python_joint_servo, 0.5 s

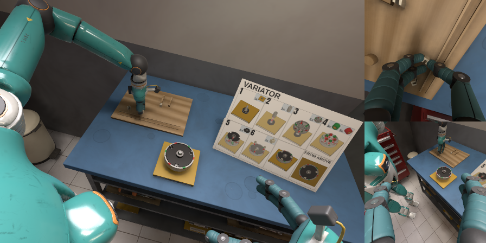R joints 63 52 -16 99 125 -90 50, 403 -97 330, -25 83 -50, 97 25 -5, 126, tips 0 -75 146, 12 74 147, -12 74 147. L joints 82 94 -97 104 -86 59 -83, 400 465 31, 4 3 -100, -32 -95 -4, 2, tips 0 12 144, 12 -10 146, -12 -4 145. Torso joints 480. Base. Camera 209 -135 687, 38 54 -75, 89 -44 14
right.servo_j([1.106, 0.904, -0.280, 1.725, 2.178, -1.572, 0.877])
right.gripper.move(0.126)
right.move_thumb(0.000, -0.075, 0.146)
right.move_index(0.012, 0.074, 0.147)
right.move_middle(-0.012, 0.074, 0.147)
left.servo_j([1.436, 1.646, -1.700, 1.809, -1.498, 1.032, -1.456])
left.gripper.move(0.002)
left.move_thumb(0.000, 0.012, 0.144)
left.move_index(0.012, -0.010, 0.146)
left.move_middle(-0.012, -0.004, 0.145)
torso.move(0.480)
base.move(0.000, 0.000, 0.000)

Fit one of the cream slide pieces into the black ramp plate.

left.servo_j([1.456, 1.659, -1.686, 1.825, -1.490, 1.063, -1.455])
left.gripper.move(0.000)
left.move_thumb(0.000, 0.005, 0.142)
left.move_index(0.012, -0.001, 0.143)
left.move_middle(-0.012, -0.003, 0.144)
